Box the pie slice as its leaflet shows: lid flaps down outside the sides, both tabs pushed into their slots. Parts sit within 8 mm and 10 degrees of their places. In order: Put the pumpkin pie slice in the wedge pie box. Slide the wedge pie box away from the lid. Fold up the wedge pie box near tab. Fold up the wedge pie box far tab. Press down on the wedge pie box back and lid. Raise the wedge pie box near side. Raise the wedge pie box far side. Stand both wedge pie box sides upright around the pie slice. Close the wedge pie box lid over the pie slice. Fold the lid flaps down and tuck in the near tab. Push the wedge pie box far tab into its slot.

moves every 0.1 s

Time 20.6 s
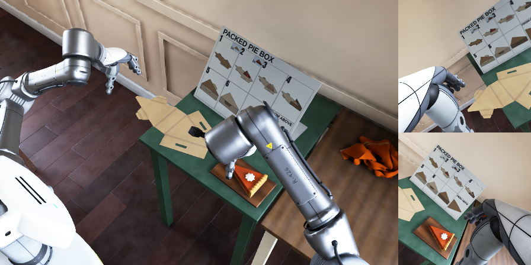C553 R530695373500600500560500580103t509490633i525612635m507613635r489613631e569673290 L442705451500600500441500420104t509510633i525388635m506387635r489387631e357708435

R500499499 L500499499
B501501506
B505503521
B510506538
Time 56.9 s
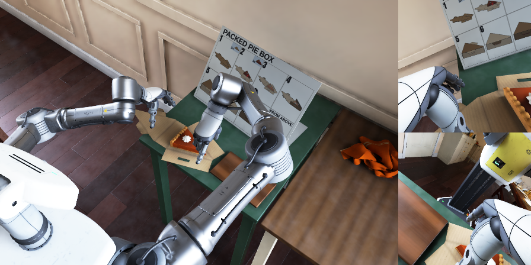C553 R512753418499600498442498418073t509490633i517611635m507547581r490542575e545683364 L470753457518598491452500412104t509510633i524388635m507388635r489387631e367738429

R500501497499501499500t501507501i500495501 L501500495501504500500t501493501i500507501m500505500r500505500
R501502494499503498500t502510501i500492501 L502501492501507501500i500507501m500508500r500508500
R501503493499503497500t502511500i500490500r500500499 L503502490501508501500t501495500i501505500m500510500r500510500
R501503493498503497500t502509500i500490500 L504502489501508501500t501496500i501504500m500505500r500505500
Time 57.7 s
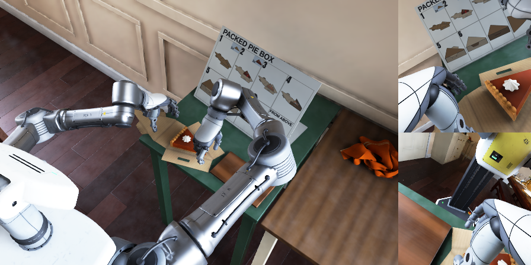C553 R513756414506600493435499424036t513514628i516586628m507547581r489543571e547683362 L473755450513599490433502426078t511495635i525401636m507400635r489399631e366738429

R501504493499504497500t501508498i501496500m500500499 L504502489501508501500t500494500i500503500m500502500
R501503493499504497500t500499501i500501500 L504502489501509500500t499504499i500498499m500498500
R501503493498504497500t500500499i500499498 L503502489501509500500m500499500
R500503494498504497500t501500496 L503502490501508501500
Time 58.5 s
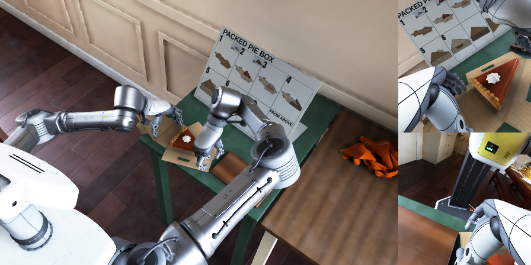C553 R514760408514598487427502432026t515521624i517579624m507547580r489543571e549683361 L475760445510599490423502437083t511499634i525399635m507400635r489399631e366738429

R500503493499504497500t500498499i500504500r500500501 L500510498
R501503494498504497500i500502500 L500509499
R501504493498504497500 L500508499
R501504494498504497500 L499509499
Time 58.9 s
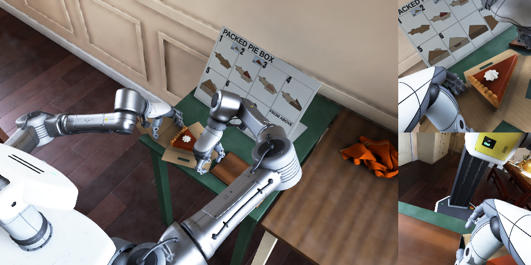C553 R515762405518597484423504436028t515520622i517582624m507547581r489543571e550683360 L475762445510599491422502437083t511499634i525399635m507400635r489399631e365740428

R501502496
R500501499 Lm500499501
hold
hold
Lm500498501
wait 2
R499499501 Lm500498502
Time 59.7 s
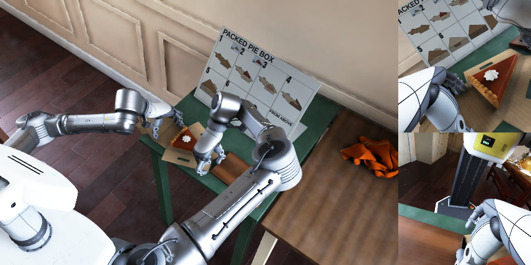C553 R515763405519597483422504437028t515520622i517582624m507547581r489543571e550684360 L475762445510599491422502437083t510499634i525399635m507400635r489399631e366740428

Lm499497502
Lt500499501
R500500500
hold
R499500501 L498510500t500499500m500496501
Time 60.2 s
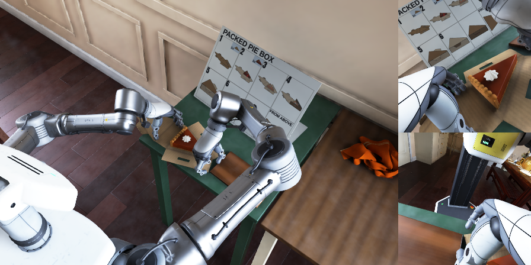C553 R515763405519597483422504437028t515520622i517582624m507547581r489543571e550684360 L475762445510599491422503438083t510499634i525399635m506400635r489399631e366740428

R497499502 L496510501t500501500i500501500m500497501
R495499503 L493510503t500497500i500503500m501500500
R494500504 L491510505t500492501i500506501m500502500
R493500505 L490510506t500493501
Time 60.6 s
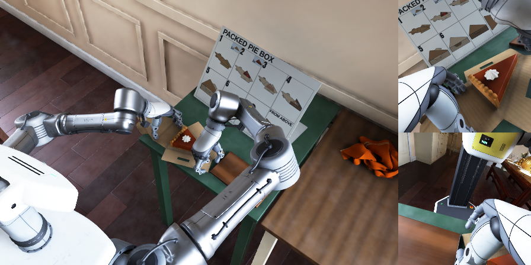C553 R514763406519597483422504437028t515520622i517582624m507547581r489543571e548684361 L474762445510599491422502437081t511497634i525402636m508399635r489399631e365740428

R492499506 L489509507t500495500i500501500
R492499506 L490510506t500498500i500498500m499501501
R494500504 L491510505t499501500
R496500503 L493510504t499501500i500498500
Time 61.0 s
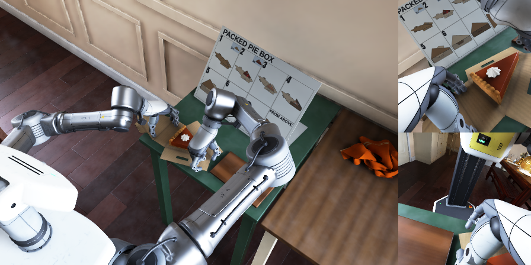C553 R511763409519597483422504437028t515520622i517582624m507547581r489543571e546685363 L472762447510599490422502437076t511494634i525403636m508400635r489399631e362739428

Li500498499m498500500
L496510502t499503499
R499499500
hold
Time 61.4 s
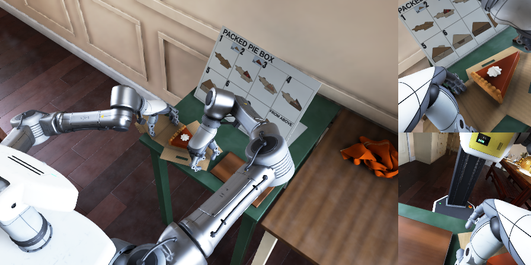C553 R510762409519597483422504437028t515520622i517582624m507547581r489543571e546685364 L471762448510599491422502437078t511495634i525401635m508400634r489399631e362739428

hold
L494509503
L492509505i500499500
L490509506t499503500
L490509506
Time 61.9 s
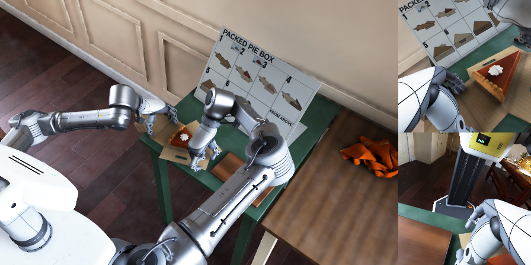C553 R510762409519597483422504437028t515520622i517582624m507547581r489543571e546685364 L469762449510599491422502437080t511496634i525400635m508399634r489399631e360739428

L490509505
L490509505
L490509505
L491509505
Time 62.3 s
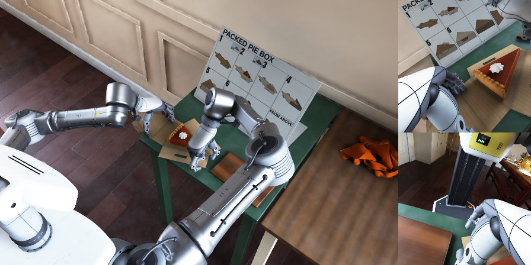C553 R510762409519597483422504437028t515520622i517582624m507547581r489543571e546685364 L467762451510599491422502438082t511498633i525400635m508399634r489399631e357738428

L493509503
hold
hold
hold
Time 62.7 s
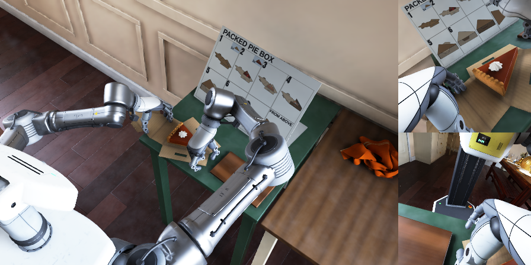C553 R510762409519597483422504437028t515520622i517582624m507547581r489543571e546685364 L466762452511599491422503438083t511498633i525400635m508398634r489399631e356739427

R501500501 L499500500t500498500i500504500m498507501r500511500
R501500502500499499500 L501494498
R502500502 L509492493499496500500
R502499501500499500500 L515493488500494500500t500500501i500497500m500497500r500492500
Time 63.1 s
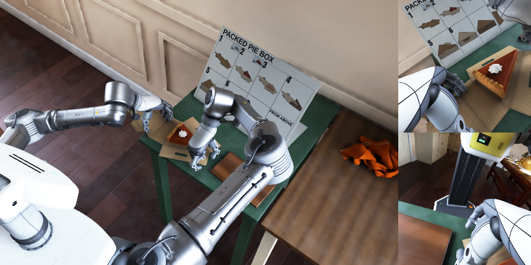C553 R511763410520596483423505437028t515520622i517582624m507547581r489543571e546685364 L467761451510599490423502436077t511497633i525403635m506404635r489409631e358738428

R502499500500498500500 L512498490501495500500t500501500e514501501
R502499501 L505504496t500502500
R502499502500499500500 L500506499500500500500
R501500502500499500500 L499507499
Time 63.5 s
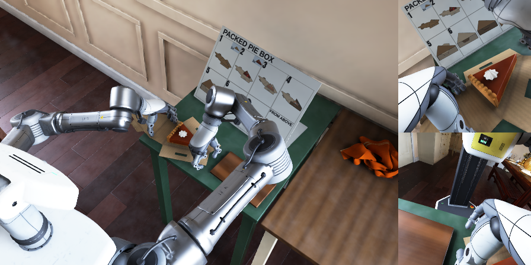C553 R512763411520597483424504435028t515520622i517582624m507547581r489543571e545685365 L470762449511599492426502433082t511498634i525400635m507400635r489399631e361739428

R502500502501498500500 L499506499
R502500502 L499509499m500499501
hold
hold
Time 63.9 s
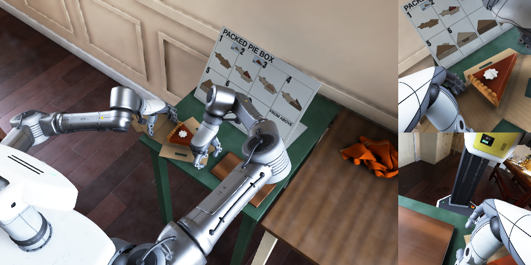C553 R513763412520597484425505434028t515520622i517582624m507547581r489543571e544685365 L470762449510599492426502433083t511499633i525400635m507400635r489399631e361739428

hold
hold
R500503501499499500500
R501507502 Lt500499501
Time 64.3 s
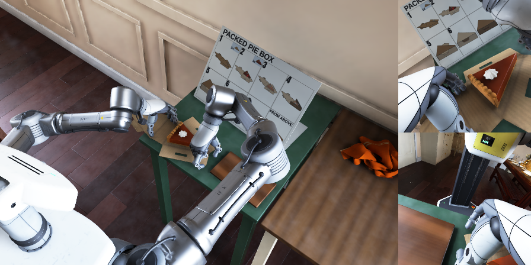C553 R513764412520597483426504433028t515520622i517582624m507547581r489543571e544686366 L470762449510599492426502433083t510499633i525400635m507400635r489399631e361739428

R501508502500499499500 L499509499m499498502
R500506502
R500503503500500500500
R501502505 Lm499497501
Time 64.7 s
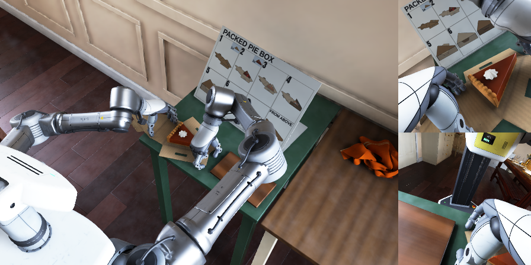C553 R513765413520596483426504433028t515520622i517582623m507547581r489543571e543688367 L470762449511599492426503433082t510499634i525400635m506400636r489399631e361739428

R502502506i499500500 Lt500499500
R501501504 Lm500497501
R501500502
R500499501 Lm500496501
